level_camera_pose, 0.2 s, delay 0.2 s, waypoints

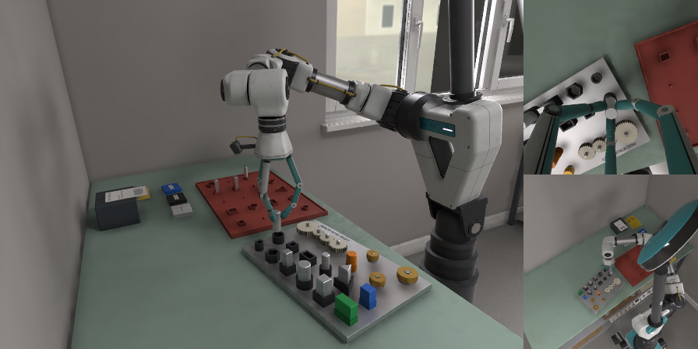R 14 373 743, 0 100 0, 46 0 89, 16, tips 0 -13 199, 13 7 199, -13 8 199. Base. Camera 1301, -2 34 94, 100 5 0
R504593436500600500546500589016t500500500i500500500m500500500 B500500500

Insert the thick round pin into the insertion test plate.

R504594435500600500546500589001t500506498i492495497m507495498 B500499500
